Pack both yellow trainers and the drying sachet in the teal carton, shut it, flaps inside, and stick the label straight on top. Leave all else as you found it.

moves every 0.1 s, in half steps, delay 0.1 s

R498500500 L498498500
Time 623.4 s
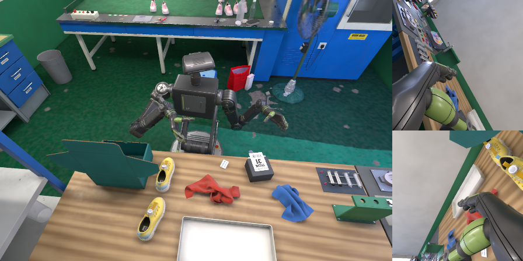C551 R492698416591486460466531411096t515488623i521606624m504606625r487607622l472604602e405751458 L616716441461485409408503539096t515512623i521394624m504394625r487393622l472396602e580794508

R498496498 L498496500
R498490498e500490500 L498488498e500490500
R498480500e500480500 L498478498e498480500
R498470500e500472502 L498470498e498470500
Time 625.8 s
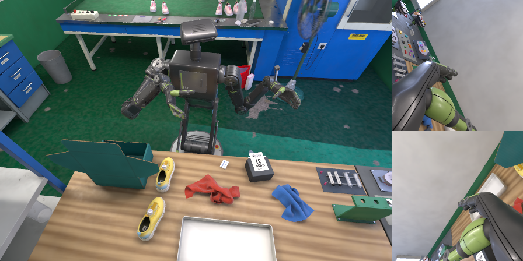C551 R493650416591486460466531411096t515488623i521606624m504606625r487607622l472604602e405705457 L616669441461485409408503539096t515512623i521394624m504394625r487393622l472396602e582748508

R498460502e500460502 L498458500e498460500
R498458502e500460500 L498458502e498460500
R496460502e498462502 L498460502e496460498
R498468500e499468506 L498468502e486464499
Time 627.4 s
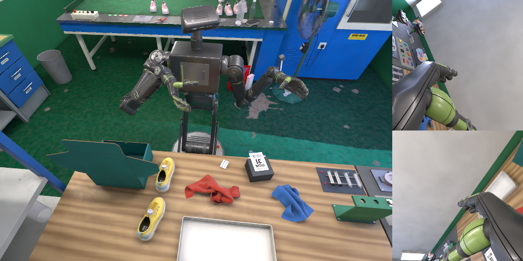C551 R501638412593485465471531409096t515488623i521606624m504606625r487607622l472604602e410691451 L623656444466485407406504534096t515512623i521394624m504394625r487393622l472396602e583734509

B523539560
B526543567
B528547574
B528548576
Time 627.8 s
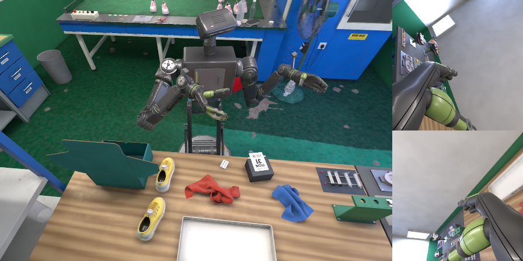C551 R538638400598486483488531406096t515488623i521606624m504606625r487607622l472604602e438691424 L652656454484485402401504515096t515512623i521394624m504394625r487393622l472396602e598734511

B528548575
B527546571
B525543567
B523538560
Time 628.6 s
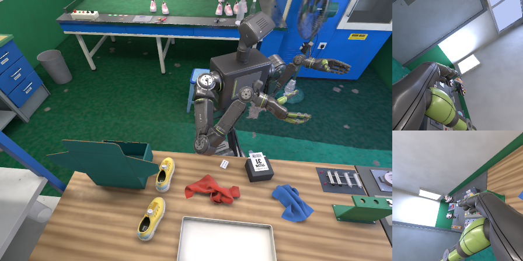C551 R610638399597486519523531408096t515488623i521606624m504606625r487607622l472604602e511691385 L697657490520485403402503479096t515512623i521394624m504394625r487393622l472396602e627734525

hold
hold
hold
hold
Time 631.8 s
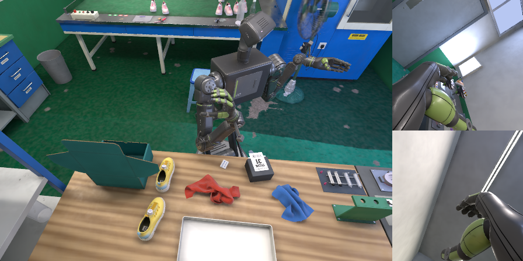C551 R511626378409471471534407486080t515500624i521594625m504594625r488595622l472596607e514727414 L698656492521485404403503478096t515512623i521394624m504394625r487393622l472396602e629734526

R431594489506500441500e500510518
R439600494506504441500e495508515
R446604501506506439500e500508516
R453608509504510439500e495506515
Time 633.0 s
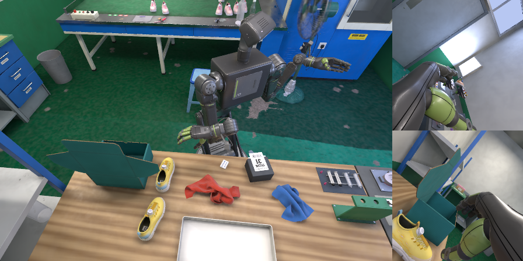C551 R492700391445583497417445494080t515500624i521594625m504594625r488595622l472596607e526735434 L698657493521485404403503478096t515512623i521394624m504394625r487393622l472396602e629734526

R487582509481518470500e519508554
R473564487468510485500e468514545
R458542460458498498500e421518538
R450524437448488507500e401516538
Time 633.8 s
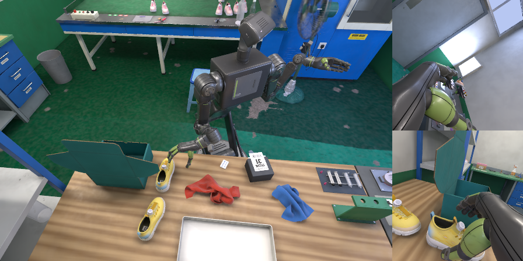C551 R479718375461578451408461512080t515500624i521594625m504594625r488595622l472596607e511739453 L698656493521485404403503478096t515512623i521394624m504394625r487393622l472396602e629734526

R420516486503508490500e470496485
R414528504513518485500e479496474
R425534509517522484500e487498471
R443532510515520486500e491496473
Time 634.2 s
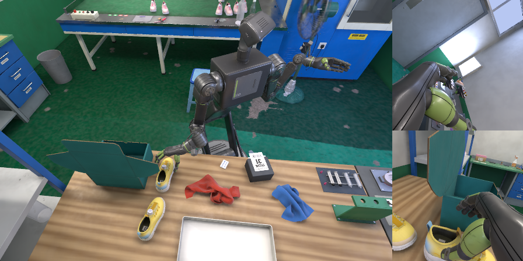C551 R462723373464583456407469518080t515500624i521594625m504594625r488595622l472596607e503738451 L698656493521485404403503478096t515512623i521394624m504394625r487393622l472396602e628734526

R468524505509514491500
R486516503506508495500
hold
R498500500502502500500
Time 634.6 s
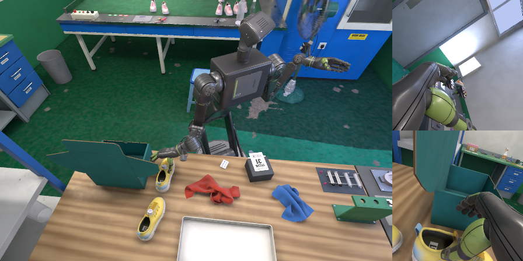C551 R456728375466587465407474524080t515500624i521594625m504594625r488595622l472596607e503738447 L698656492521485404403503478096t515512623i521394624m504394625r487393622l472396602e629734526

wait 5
R500498498
hold
hold
hold
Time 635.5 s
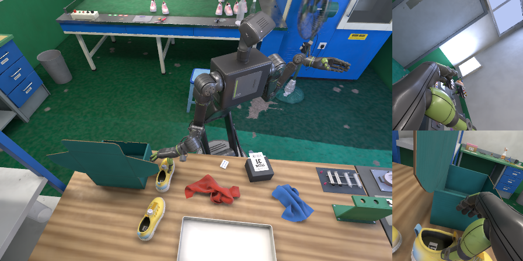C551 R456728375466587465407473525080t515500624i521594625m504594625r488595622l472596607e502738447 L698656493521485404403503478096t515512623i521394624m504394625r487393622l472396602e629734526

R504506498t500502500i500499500m500499500r500496500l501497502
R506516495t500508501i500496501m500498500r500494500l501495502
R506530495t500505500i500495500m500495500r500495500l500492502
R508540495500502500500m500495500r500495500l500495501
R508550495t500502499m500495500r500495500l500497500
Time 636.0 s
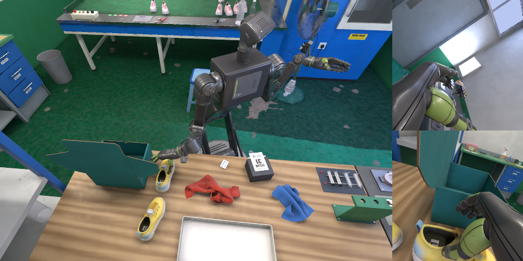C551 R457731374466587465407473525071t515505625i521591626m504592625r488590622l473589609e504738448 L698656493521485404403503478096t515512623i521394624m504394625r487393622l472396602e629734526

R506550495t500503500i500496500m500495500r500495500e506502523
R504546498t500504500i500496500m500495500r500495500l499502499
R502536498t500505500i500496500m500495500r500495500l499503498
R500524498t500499500i500496500m500495500r500495500l499503498e493500513
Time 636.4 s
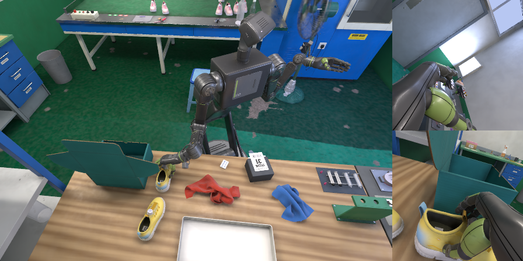C551 R458742374466587466407473525063t515508625i521586626m504585625r488584622l474583611e506739453 L698656493521485404403503478096t515512623i521394624m504394625r487393622l472396602e628734526

R500520500500500500500i500495500m500499500r500499500l499504498e483498512
Rr499500500l499508498e481498508
R500516496i500499500r499500500
R500510496t500510500i500497500m500497500e490500501
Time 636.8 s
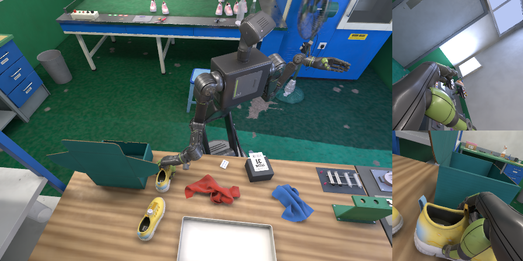C551 R458744374464587465407472526063t516506624i521582626m504585625r488586621l474585610e503738455 L698657493521484404403503478096t515512623i521394624m504394625r487393622l472396602e628734526

Rt500519499i500493499m500495499r500497500
Rt501525498i500489499m500493499r500496500l500499500
Rt501523498l500499500
Rt501523498m500491499r500495500
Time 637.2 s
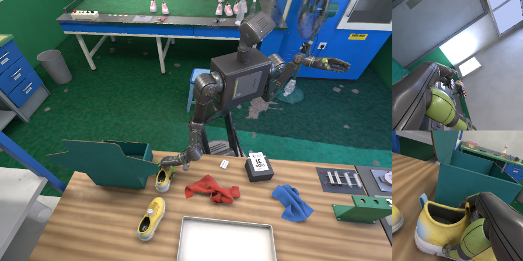C551 R458745374465587465407473525061t516508624i521582625m504585625r488587621l473590609e502738455 L698656493521485404403503478096t515512623i521394624m504394625r487393622l472396602e629734526

Ri499489499l500498500
R500502498
R500496498
R500486498502498500500
R502470496504494502500m500492499r501495500l499499500
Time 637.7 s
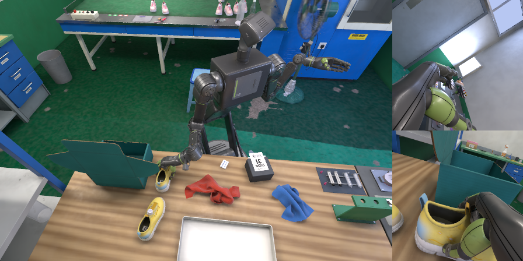C551 R458745374465587466407473525060t516508625i521582625m504584625r487587621l473587609e502738455 L698656493521485404403503478096t515512623i521394624m504394625r487393622l472396602e629734526

R503458494507486505500
R507454493513476507500
R509452493519468508500t499523497l500498500
R509452493523464510500e452488501
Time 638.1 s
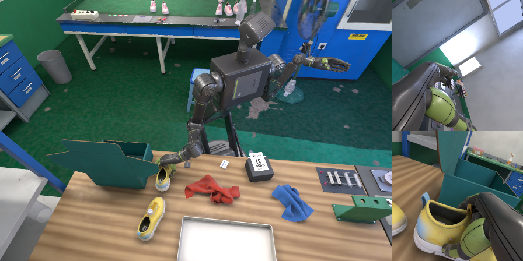C551 R459738373466588467406469514060t517507625i520581625m504584625r488586621l472586609e499738454 L698656492521485404403503478096t515512623i521394624m504394625r487393622l472396602e629734526

R507456493525460512500e446484501
R506458495525460510500e448484501
R504460498523462508500t498523497l500498500e450484499
R498460502523462508500e448480499
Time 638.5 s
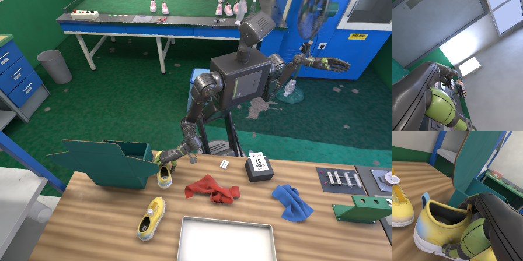C551 R461729372468591474409463480060t517508625i520581625m504584625r488586621l473584609e488735454 L698656492521485404403503478096t515512623i521394624m504394625r487393622l472396602e628734526

R494460505525462506500e448478499
R487460509522464504500e452476501
R479460514520464500500e452476507
R464458520514466495500
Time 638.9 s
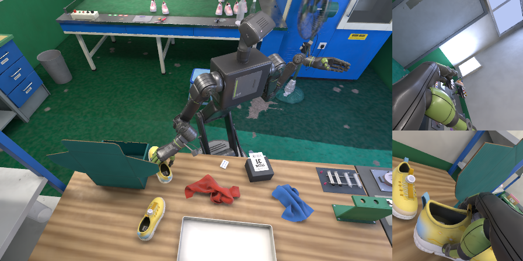C551 R459720373471594481421465450060t516507624i520581625m504584625r488586621l473583609e477730454 L698656493521485404403504478096t515512623i521394624m504394625r487393622l472396602e628734526

R450454525507468489500
R436450528495476486500
R424446528484486485500
R418448524479500486500t497523497l500498500
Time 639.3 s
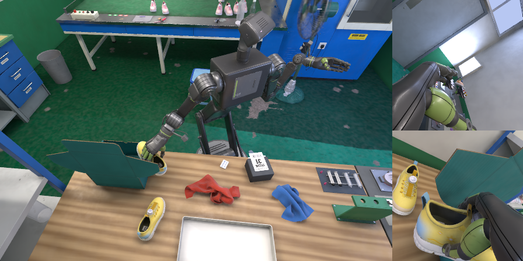C551 R449711379481596479433472431060t516507624i520581625m504584625r488586621l473583609e470726457 L697656493521485404403504478096t515512623i521394624m504394625r487393622l472396602e628734526

R415450518475512486500
R413458513477512488500
R412472507481506490500
R414490500485492491500
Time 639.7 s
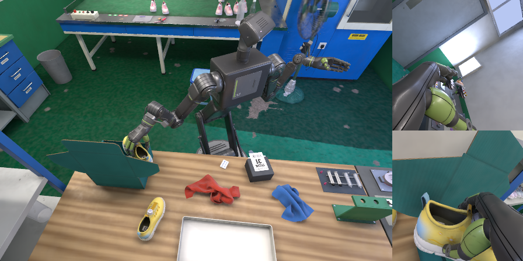C551 R431701382491593464428469439060t516507624i520581625m504583625r488586621l472582609e468725456 L697656493521485404403504478096t515512623i521394624m504394625r487393622l472396602e628734526

R419506496491478491500
R431516495495466490500
R445518491497460490500
R459518490499458492500
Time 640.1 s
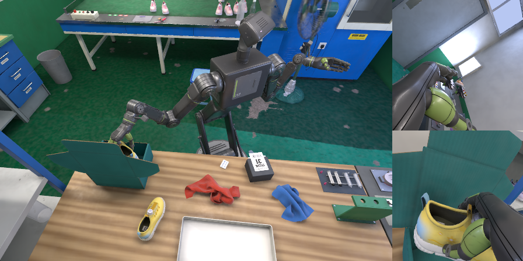C551 R413702382504590456435469431060t515507624i520581625m504583625r488586621l472582609e463721455 L697656493521484404403504478096t515512623i521394624m504394625r487393622l472396602e629734526

R471516489501456494500
R481512490499458494500
R489508489499460494500
R495504490499466494500
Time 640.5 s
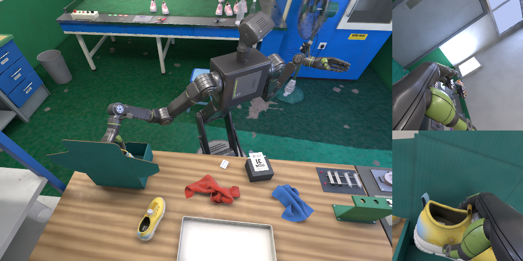C551 R406706380524589460458472413060t515507624i520581625m504583625r488586621l472582609e455713452 L697656492521485404403504478096t515512623i521394624m504394625r487393622l472396602e629734526

R497500490500470496500
R499500494500480498500
R502498496500488498500
hold
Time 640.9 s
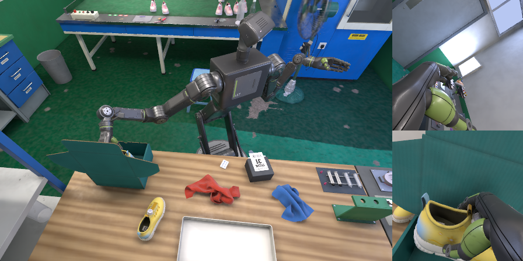C551 R405707378535587466478473406060t515507624i520581625m504583625r488586621l472582609e449706449 L697656492521485404403504478096t515512623i521394624m504394625r487393622l472396602e629734526

hold
R502498500502500502500
hold
hold
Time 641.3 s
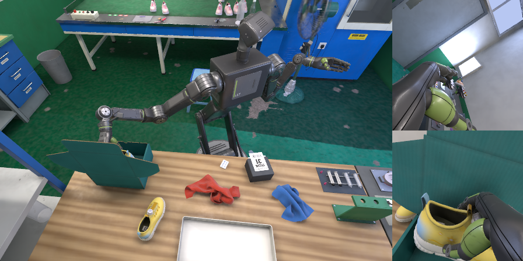C551 R405707378537587468480473406060t515507624i520581625m504583625r488586621l472582609e449705448 L697656493521485404403504478096t515512623i521394624m504394625r487393622l472396602e629734526

R504504500
R504516500500502500500
R502534500500504500500
R502552498
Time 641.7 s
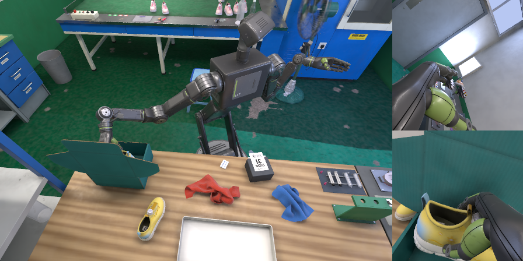C551 R405709378536587468479474406060t515507624i520581625m504583625r488586621l472582609e449706449 L697656492521485404403504478096t515512623i521394624m504394625r487393622l472396602e629734526

R502570496500502500500
R501578494500502502500
R501580492l499498500
R501576492
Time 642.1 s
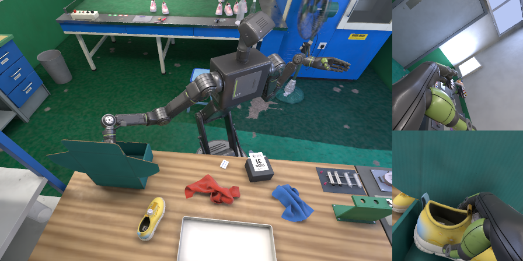C551 R405723378536587467478474406060t515507624i520581625m504583625r488586621l472582609e453711449 L697656492521485404403504478096t515512623i521394624m504394625r487393622l472396602e629734526

R501566494
R504556496l500497501
R504542498
R502528498
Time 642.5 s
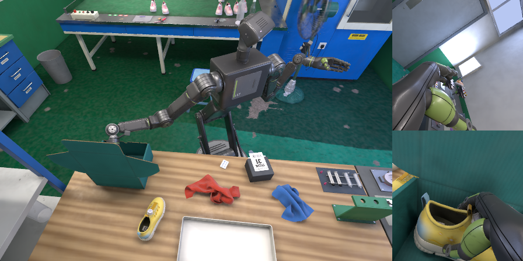C551 R405739376536587467478474406060t515507624i520581625m504583625r488586621l472582609e456714448 L697656492521485404403504478096t515512623i521394624m504394625r487393622l472396602e629734526

R502516500i501491499l500499500
R502508500
R502502500
hold
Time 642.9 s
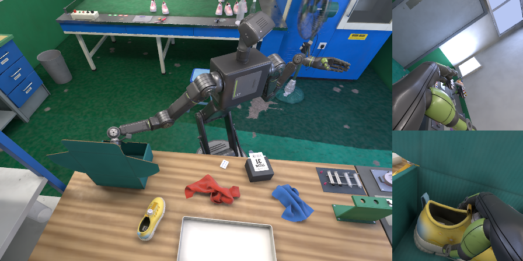C551 R405744376535587467478474406060t515507624i521581625m504583625r488586621l472582609e457715448 L697656493521485404403504478096t515512623i521394624m504394625r487393622l472396602e629734526

hold
Rt499512500i500495500m500497500r500498500l500499500
Rt501500500i499500500m500499500r499500500l499500500
Rt500498500i500502500m500502500r500502500l500502500
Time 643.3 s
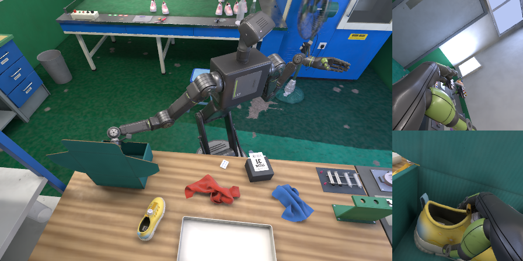C551 R405744376535588467478474406060t515507624i521581625m504583626r488586621l472582609e457715448 L697656493521485404403504478096t515512623i521394624m504394625r487393622l472396602e629734526

Rt500498500i500503500m500503500r500503500
Rl500503500
Rr501500500
Ri500504500m500502500r501500500l500506500
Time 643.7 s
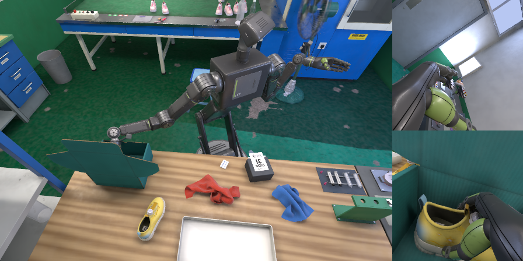C551 R405744376535588467478474406066t515504624i521584625m504586626r488589621l472586609e457715448 L697656492521485404403504478096t515512623i521394624m504394625r487393622l472396602e629734526

R502498498t500501500i500504500r499500500l500504500
Rr499500500
Rl500501500
R502492498m500502500
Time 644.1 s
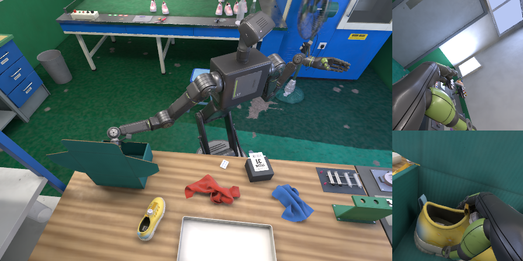C551 R405744376535588467478474406068t515504624i521587625m504587626r487588621l472589609e457715448 L697656493521485404403504478096t515512623i521394624m504394625r487393622l472396602e629734526

R504480500
R502462502
R502444502
R502424504t500494500i500507500m500506500r500507500l500505498
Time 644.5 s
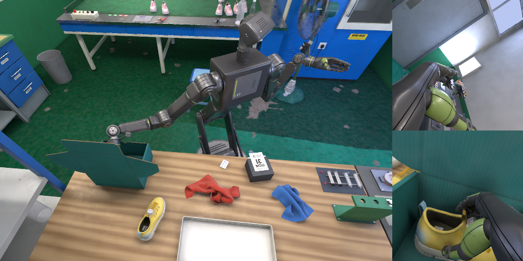C551 R405739377535588467477474406069t515504624i521587625m504589626r487588621l472591608e456714449 L697656492521485404403504478096t515512623i521394624m504394625r487393622l472396602e629734526

R503412508t500495500
R505408512498504500500r500505500
R507414513496510502500l500501500
R509426513494518505500
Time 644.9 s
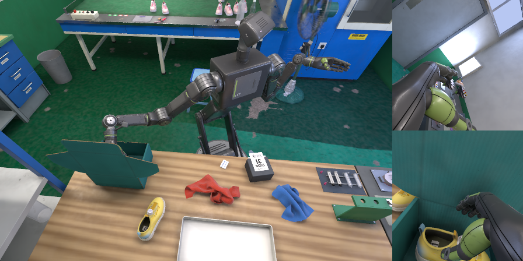C551 R405720379534587465475473407080t515500624i521594625m504594626r487595621l472596607e454711450 L697656493521485404403504478096t515512623i521394624m504394625r487393622l472396602e629734526

R511444511491528507500
R515456509489534509500
R517462506487538509500
R518466502487540511500
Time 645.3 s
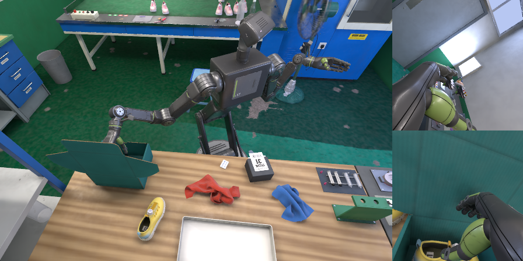C551 R407709381520586453458464417080t515499624i521594625m504594626r487595621l472595607e458716454 L697656493521485404403504478096t515512623i521394624m504394625r487393622l472396602e629734526

R520468498489540511500
R524468496489542511500
R525468493489542513500
R529466491489542513500
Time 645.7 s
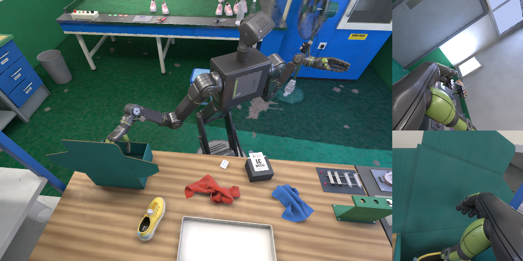C551 R410702380496582443438453437080t515499624i521594625m504594626r487595621l472594607e468725455 L697656493521485404403504478096t515512623i521394624m504394625r487393622l472396602e629734526

R533464489491544511500
R539462486491544509500e555522446
R547458483491544509500
R555452483493544509500
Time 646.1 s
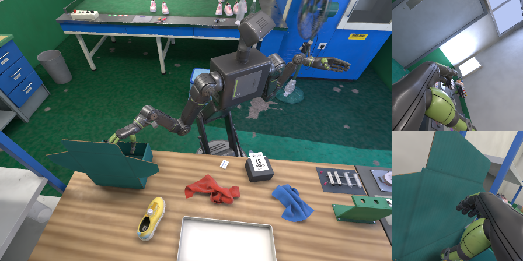C551 R417694378471576442426444464080t515499624i521594625m504594626r487595621l472594607e480731447 L697656493521485404403504478096t515512623i521394624m504394625r487393622l472396602e628734526

R565446484495544507500
R574438481496540504500
R580434476498536502500
R579436470500530500500
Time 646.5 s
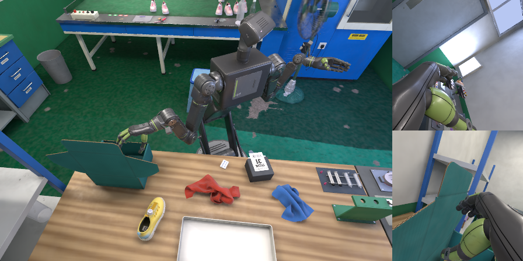C551 R431681374451572451421440490080t515499624i521594625m504594626r487595621l472594607e490731430 L698656493521485404403503478096t515512623i521394624m504394625r487393622l472396602e628734526

R575442463502522498500
R564450452504516496500e523452411
R552460439504510496500e542454419
R537478428501506494500
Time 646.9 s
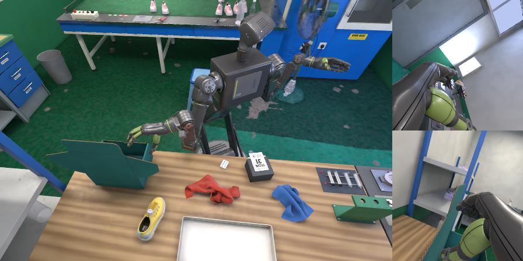C551 R446669365445573460419441503080t515499624i521594625m504594626r487595621l472594607e494722411 L698656492521485404403503478096t515512623i521394624m504394625r487393622l472396602e628734526

R522498417501502492500
R507520413501500488500
R497538412500500484500
R492556416500502480500
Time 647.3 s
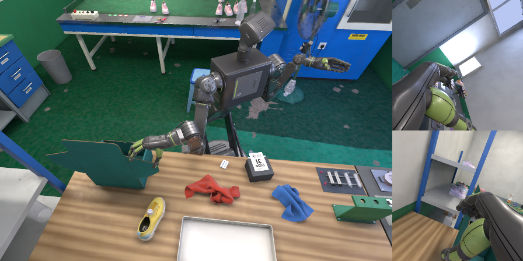C551 R450671347450578462415448504080t515499624i521594625m504594626r487595621l472594607e502714400 L698656492521485404403503478096t515512623i521394624m504394625r487393622l472396602e628734526

R488570421500506478500
R487582429501508474500e513486485
R488590435501510470500e508482483
R488594443503512468500
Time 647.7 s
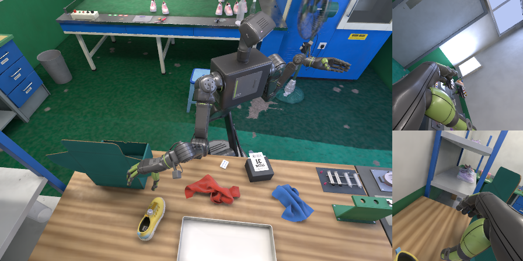C551 R449687330463586465407464508080t515499624i521594625m504594626r487595621l472594607e506711396 L698656492521485404403503478096t515512623i521394624m504394625r487393622l472396602e628734526

R489598449505514465500
R490602455504516461500
R490602461504516461500
R493594467506516461500
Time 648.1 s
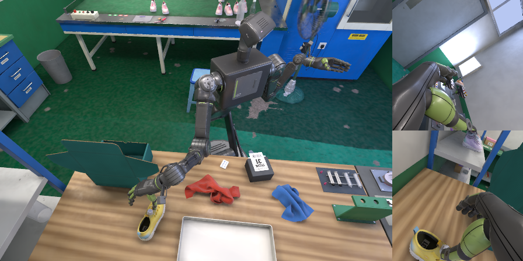C551 R447709319484594471402490518080t515499624i521594625m504594626r487595621l472594607e507705391 L698656492521485403403504478096t515512623i521394624m504394625r487393622l472396602e629734526

R495584474507514465500
R498564484505510473500
R499542492502508482500
R500520498501504490500
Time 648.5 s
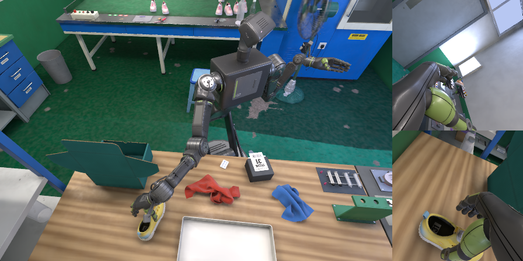C551 R447726314504597476405511528080t515499624i521594625m504594626r487595621l472594607e503696386 L698656492521485403403504478096t515512623i521394624m504394625r487393622l472396602e629734526

hold
hold
R500496502500500500500
hold
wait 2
